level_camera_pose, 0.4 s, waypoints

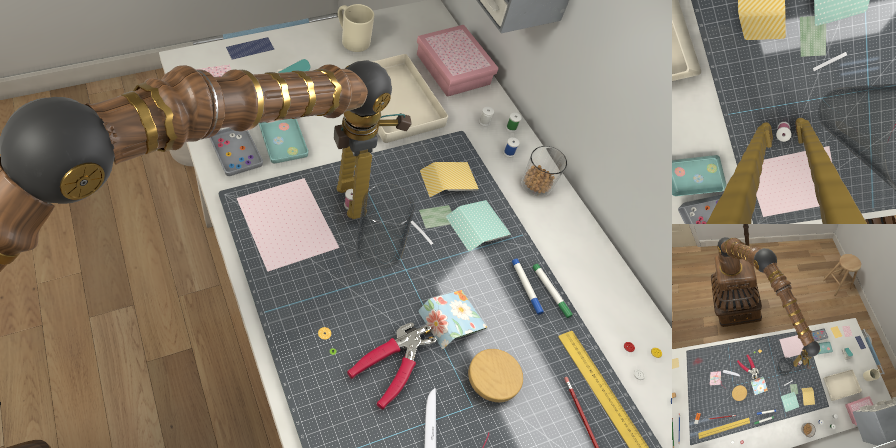R 95 1128 848, 0 100 0, 31 0 -95, 50. Camera 1167, 4 82 57, 100 -5 0
R524782462500600500531500405050

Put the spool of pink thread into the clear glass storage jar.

R524782462500600500531500405019
